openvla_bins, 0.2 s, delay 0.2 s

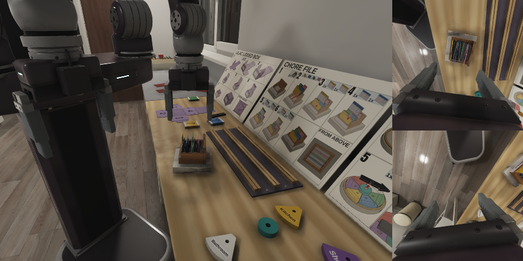R -193 8 348, 0 90 44, 62 -35 71, 94. L -17 -42 560, 0 90 44, 100 0 0, 94. Base. Camera 1140, 0 -90 -44

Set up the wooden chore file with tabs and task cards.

done
